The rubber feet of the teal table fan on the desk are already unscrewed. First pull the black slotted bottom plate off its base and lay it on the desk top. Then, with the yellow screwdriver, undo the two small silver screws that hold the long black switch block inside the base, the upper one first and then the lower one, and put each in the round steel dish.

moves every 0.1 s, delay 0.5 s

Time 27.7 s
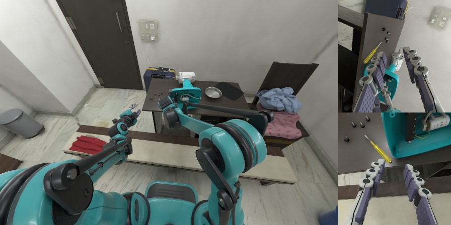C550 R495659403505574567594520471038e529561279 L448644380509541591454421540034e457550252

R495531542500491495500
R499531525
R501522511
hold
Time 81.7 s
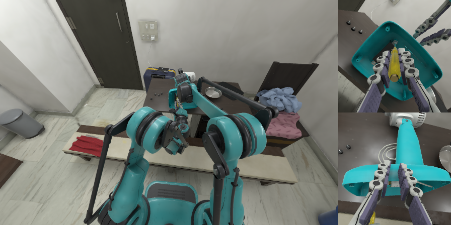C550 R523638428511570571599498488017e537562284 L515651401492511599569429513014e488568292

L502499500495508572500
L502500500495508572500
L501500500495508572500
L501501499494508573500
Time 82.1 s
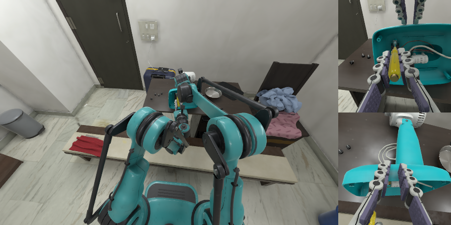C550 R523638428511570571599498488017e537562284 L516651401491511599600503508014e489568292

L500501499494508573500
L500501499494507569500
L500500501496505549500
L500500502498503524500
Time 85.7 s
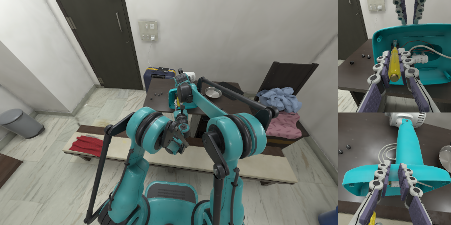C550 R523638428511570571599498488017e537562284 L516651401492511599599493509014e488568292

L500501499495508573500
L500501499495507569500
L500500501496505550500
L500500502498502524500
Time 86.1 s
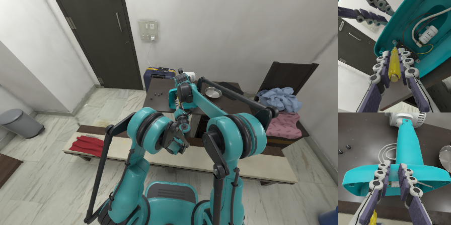C550 R523638428511570571599498488017e537562284 L517651401492511599565576497014e489568292

L500498502501499487500
L499497502503496458500
L499497502505493438500
L499497502506492430500
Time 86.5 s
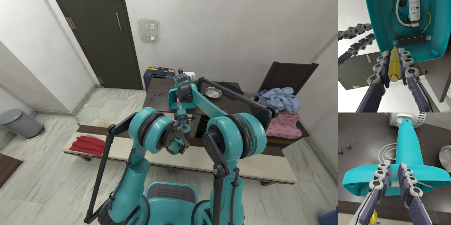C550 R523638428511570571599498488017e537562284 L517652401492511599489599489014e490569293

L498497502506492427500
L497497501506492426500
L497497501506492426500
L497498501505492426500
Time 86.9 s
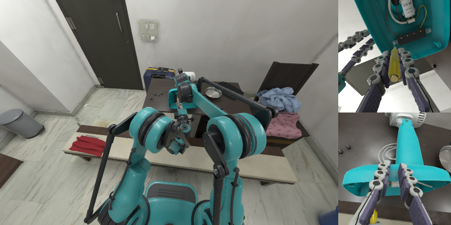C550 R523638429510569571599498488017e537562284 L517652401492511599494599489014e489569293

L497498501505492426500
L496499501505492426500
L497500501505492425500
L497500501505491425500
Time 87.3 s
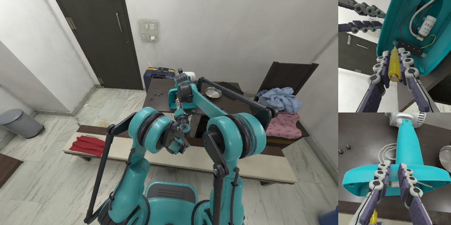C550 R523638429510569571599498488017e537562284 L517651401492510599568574498014e489569293

L497501501505491425500
L498501501505492426500
L498502502505492426500
L499502502505492430500
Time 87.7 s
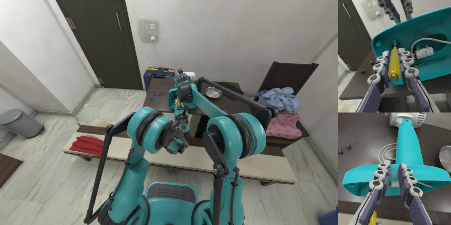C550 R523638429510569571599498488017e537562284 L516651401492510599600500508014e489568292

L499501502504494449500
L499501502502497471500
L499500502
hold
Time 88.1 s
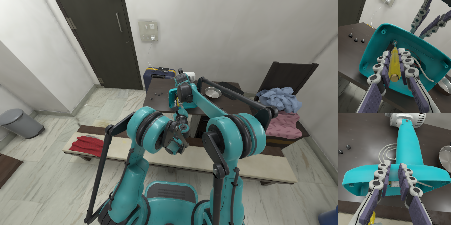C550 R523638429510569571599498488017e537562284 L515652401492510599558419513014e488568293

hold
hold
L500499500
L500499499499500502500
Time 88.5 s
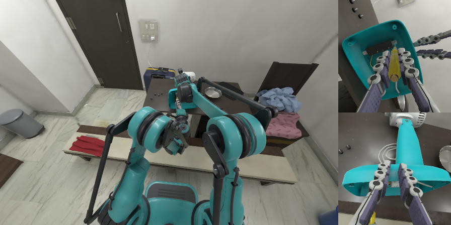C550 R523638429510569571599498488017e537562285 L515652401492510599510401511014e489569293

L500498498498502521500
L500497498496504544500
L501496499495506561500
L502496499494507569500
L502497500494508571500
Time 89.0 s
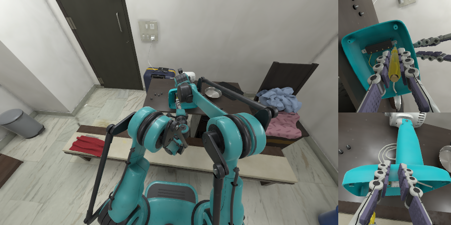C550 R523638429510569571599498488017e537562285 L515652401492510599507401511014e489569293

L502497500494508572500
L502497500494508572500
L502498500495508573500
L502498499495508573500
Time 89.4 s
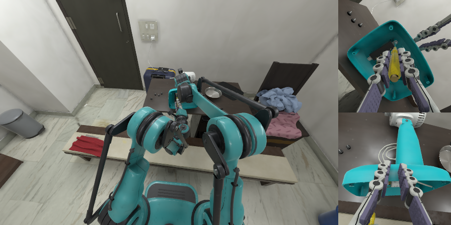C550 R523638428511570571599498488017e537562284 L515652401491511599553416514014e489568292

L502499499494508573500
L502499499494508572500
L502500500494508572500
L501500500494508572500
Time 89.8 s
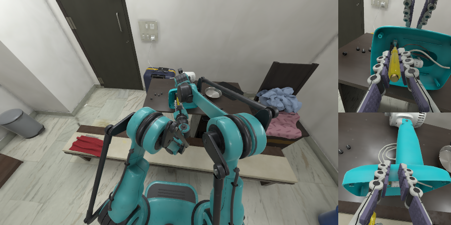C550 R523638428511570571599498488017e537562284 L516651401491511599598482511014e489568292

L501501499494508573500
L501501499494508573500
L500501499495508569500
L500500501497506549500
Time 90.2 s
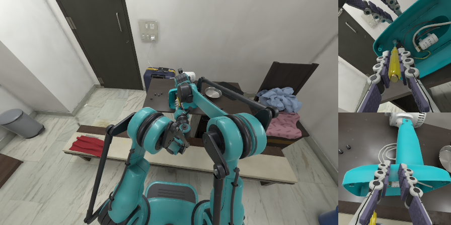C550 R523638428511570571599498488017e537562284 L516651401491511599585553502014e489568292

L499499502499503523500
L500498502501498488500
L499497502503495458500
L499497502505493439500
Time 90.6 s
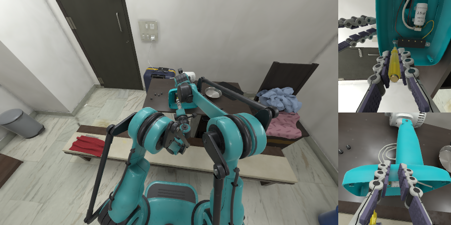C550 R523638428511570571599498488017e537562284 L517652401491511599508599490014e490569292

L498497502506492430500
L498497502506492427500
L498497502506492426500
L497497502506492426500
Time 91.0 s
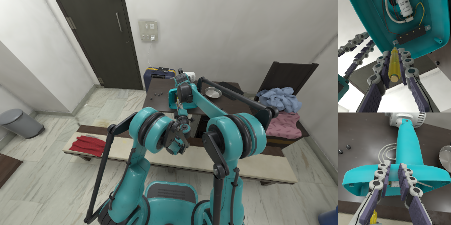C550 R523638428510569571599498488017e537562284 L517652401491511599488599488014e490569292

L497498502505492426500
L497499501505492426500
L497499501505491426500
L497500501505491426500
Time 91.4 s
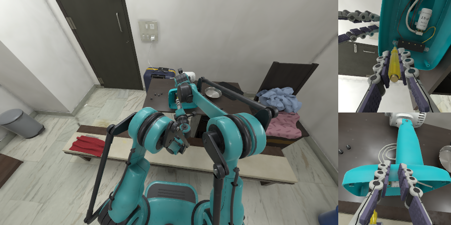C550 R523638429510569571599498488017e537562284 L517652401492511599552586495014e489569293

L497500501505491426500
L497501501506492426500
L498501502506492426500
L498501502505492426500
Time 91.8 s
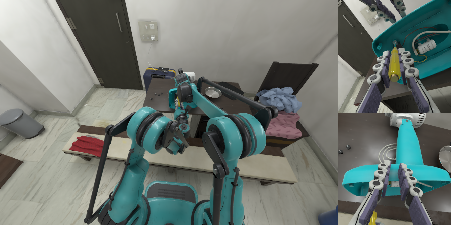C550 R523638429510569571599498488017e537562285 L516651401492510599599510507014e489568292

L499501501505492429500
L499501500504494448500
L500500498502497475500
L500499498499501511500
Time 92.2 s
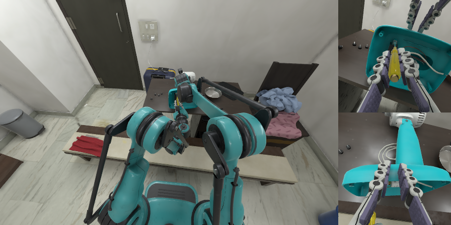C550 R523638429510569571599498488017e537562284 L515651401492510599573433513014e489569293

L500497498496504541500
L501496499495507560500
L501496499494508568500
L501497500494508571500
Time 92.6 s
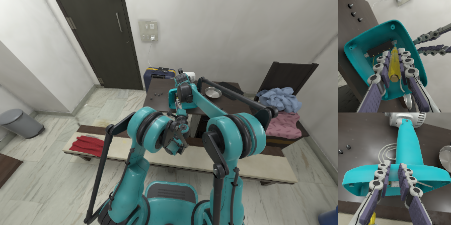C550 R523638429510569571599498488017e537562284 L515652401492510599516402511014e489569293

L502497500495508572500
L502497500495508573500
L502498500495508573500
L502498499494508573500
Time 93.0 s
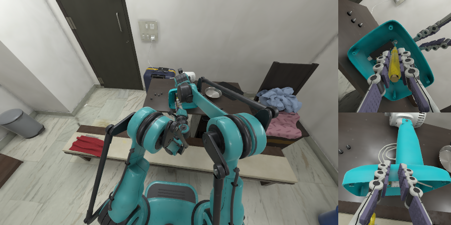C550 R523638428511570571599498488017e537562284 L515652400492511599553416514014e488568292

L502499499494508572500
L502499499494508572500
L502500500495508573500
L502500500495508573500
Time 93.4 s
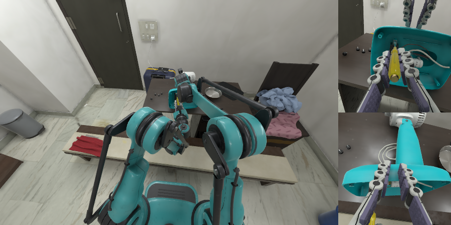C550 R523638428511570571599498488017e537562284 L516651401492511599596473511014e488568292

L501501499495508573500
L501501499494508572500
L500501499495507569500
L500500501496505550500
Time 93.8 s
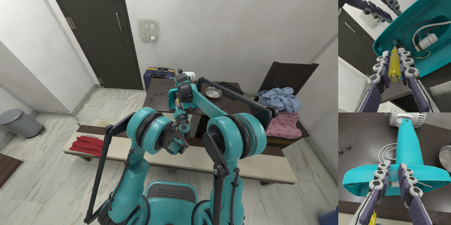C550 R523638428511570571599498488017e537562284 L516651401492511599585553501014e489568292

L500500502498503525500
L500498502501499493500
L499498502503497468500
L499497502504495453500
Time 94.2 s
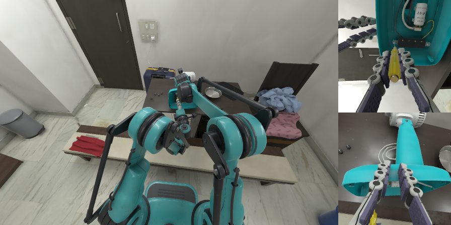C550 R523638428511570571599498488017e537562284 L517652401492511599508599490014e489569292

L499497502504494446500
L499497502504494444500
L498497502504494446500
L498497502504495461500
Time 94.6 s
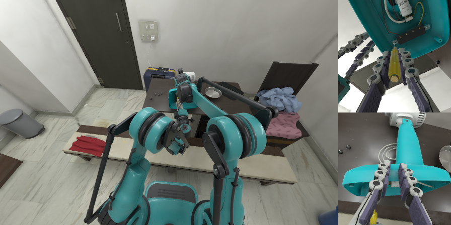C550 R523638428510569571599498488017e537562284 L517652401491511599480597488014e490569293

L499498502502497477500
hold
hold
L499499501501500499500
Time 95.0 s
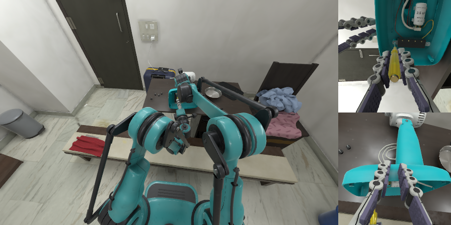C550 R523638429510569571599498488017e537562284 L517652401492511599542591493014e489568292

hold
hold
hold
L500499502499500506500
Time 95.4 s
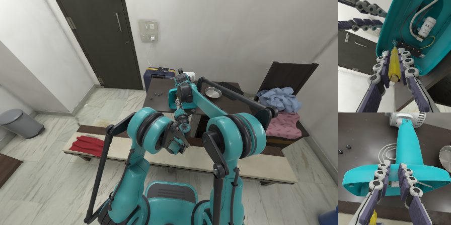C550 R523638429510569571599498488017e537562284 L517651401492511599564577497014e489568292

L500499501499501513500
L500499501498502518500
L500500501498503520500
L500500501498503520500
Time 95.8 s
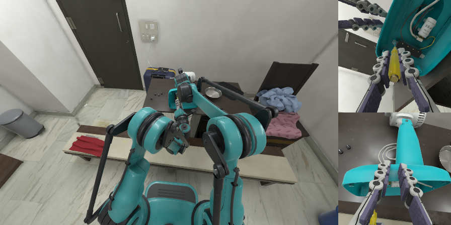C550 R523638429510570571599498488017e537562284 L517652401492511599564577497014e489568292

L500500501498502519500
L500499500499501514500
hold
L500499499
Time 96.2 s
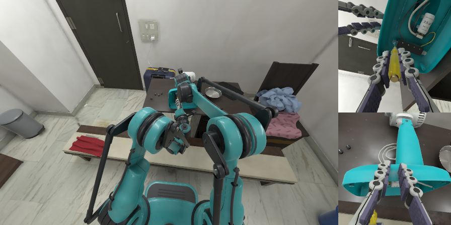C550 R523638429510569571599498488017e537562284 L517652401492511599552585495014e489568292

hold
L500498497
L500498495
L500497491
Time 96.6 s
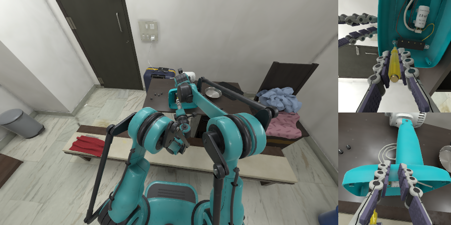C550 R523638429510570571599498488017e537562284 L517652401492511599534594492014e489569292

L500497487500500499500
L500494480499500497500
L498492475497499492500
L492492475494498484500
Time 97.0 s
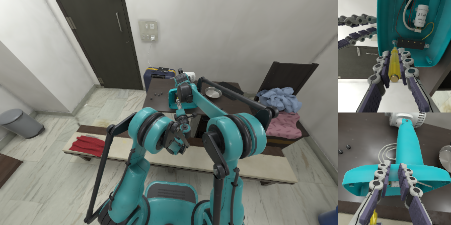C550 R523638428511570571599498488017e537562284 L517652400491511599533594492014e489568292

L486493479491497476500
L482494484489496470500
L480495488489494467500
L480496490489493466500
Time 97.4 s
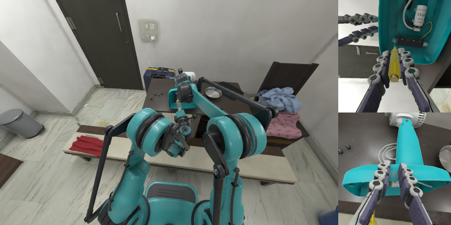C550 R523638428511570571599498488017e537562284 L517651396492512599535593492014e489567290

L481496490490493466500
L481496490491493466500
R500500498 L481496490492492466500
R501495490 L481496491493491466500
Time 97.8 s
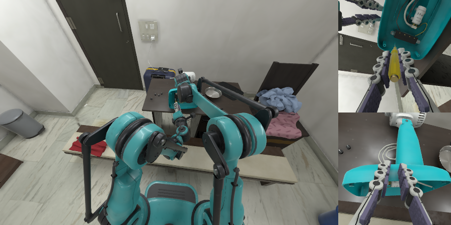C550 R523638428510569571599498488017e537562284 L512649389493526596563576484014e480558279

R500490481500500501500 L481496491493491466500
R496496467502498502500 L482495490494491466500
R490506459505495504500 L482494489494490466500
R482523463508492507500 L481495490494490466500
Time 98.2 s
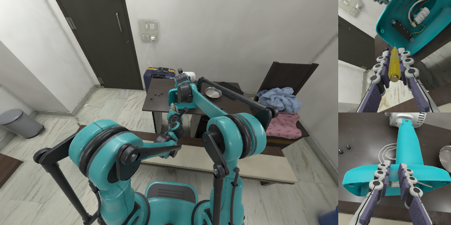C550 R523638429510569571599498488017e537562284 L506648386497537593586548483014e473555272

R477534474510490509500 L482495491495489466500
R478536492509491508500 L481496492496489466500
R483531506506494505500 L482495492496489466500
R490522514503497503500 L482495492497489466500
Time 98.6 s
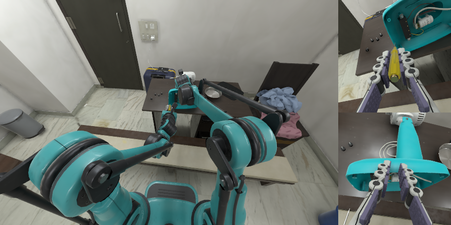C550 R523637422509569572599499489017e538560279 L500648383504544590599510491014e466552263

R495514514 L482495491497488466500
R499507509 L482495491497488467500
R500502504 L482495491498488468500
L484495492498489472500
